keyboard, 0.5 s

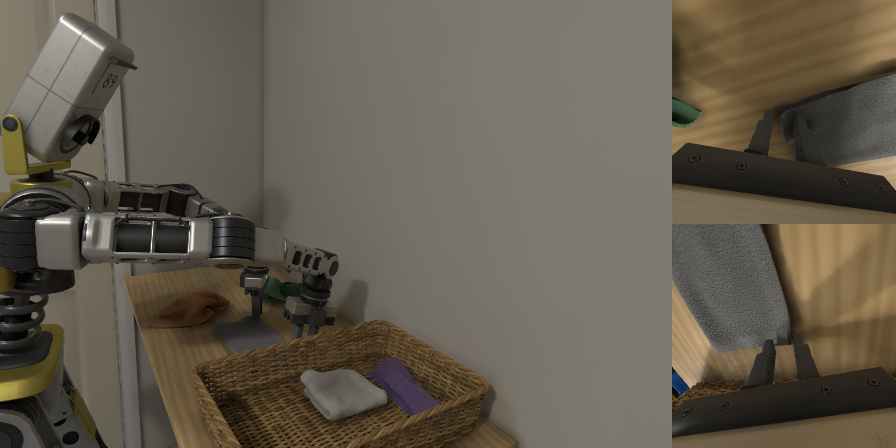R -62 502 944, -20 97 -12, 85 24 47, 24. L -198 504 1156, 0 100 0, -2 0 -100, 26. Base. Camera 532, 1 21 98, 100 -4 0

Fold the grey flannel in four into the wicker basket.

R> d10 r9 w8 i4 e3 l7 z6 L> d5 r11 w18 q1 z4
